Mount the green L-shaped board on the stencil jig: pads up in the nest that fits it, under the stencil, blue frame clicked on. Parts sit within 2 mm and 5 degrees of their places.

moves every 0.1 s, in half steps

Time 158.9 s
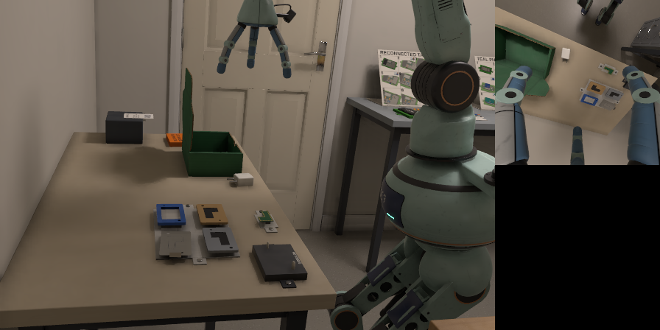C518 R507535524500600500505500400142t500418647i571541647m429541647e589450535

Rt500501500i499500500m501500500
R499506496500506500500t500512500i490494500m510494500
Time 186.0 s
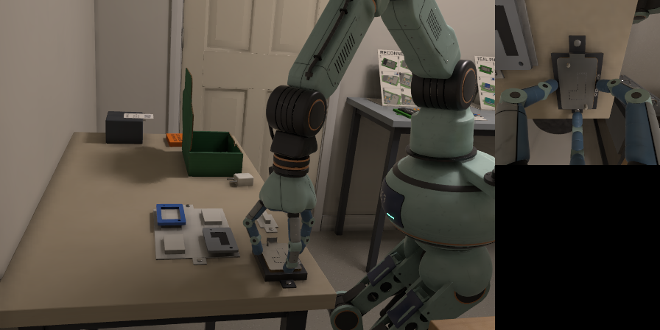C518 R523603438501600499595498468067t500458646i536521646m464520646e564483489

Ri503501500
Ri500501500
R500498500i499500500
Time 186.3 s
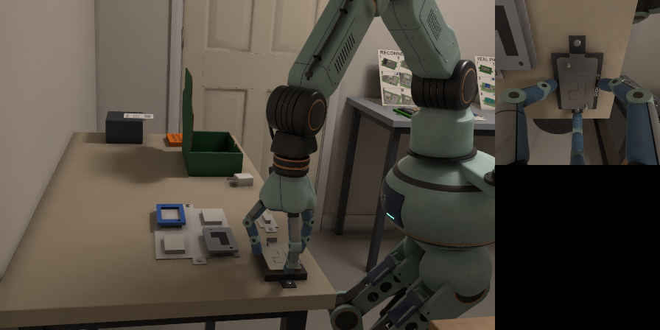C518 R523603438501600499595499468072t500456646i538522647m462522646e564483489

R500496500
R500484500
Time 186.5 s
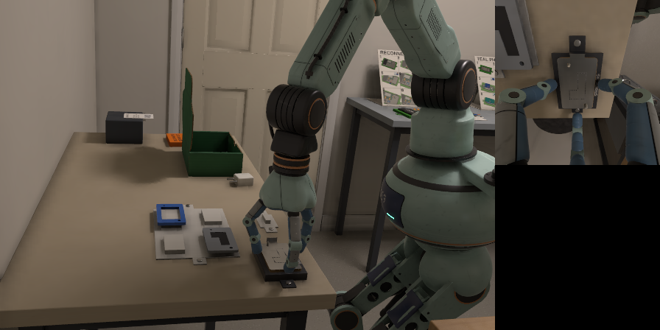C518 R523602438501600499595499468071t500456646i538522647m462522646e564483489

R499466501
R490458507
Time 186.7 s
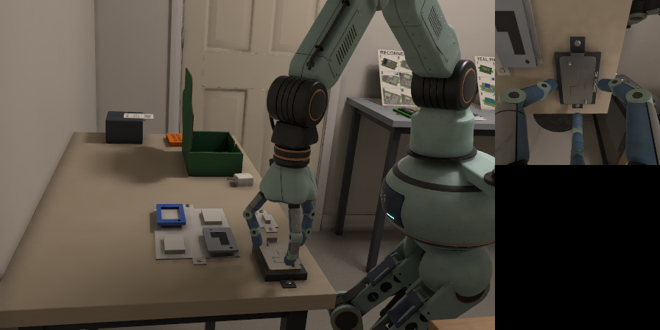C518 R523598438501600499595499468071t500456646i538522647m462522646e565481490

R474464517
R451478533
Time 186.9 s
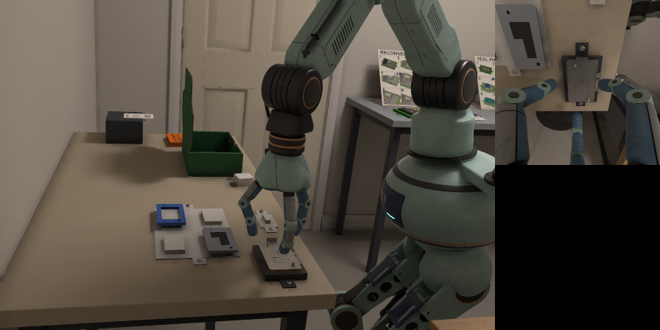C518 R519594441501600499595499468071t500456646i538522647m462522646e565479492

R427492551
R410498565
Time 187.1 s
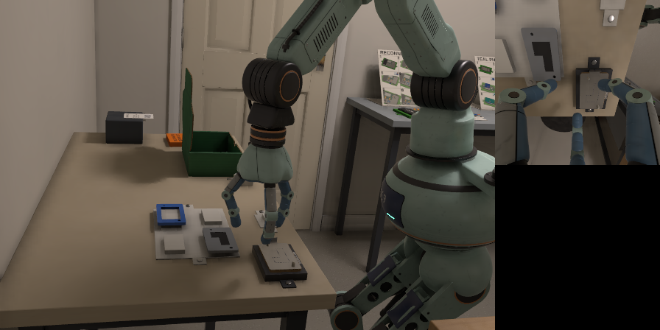C518 R510594447501600499595498468071t500456646i538522647m462522646e562480495

R396500573501500501500
R390500576
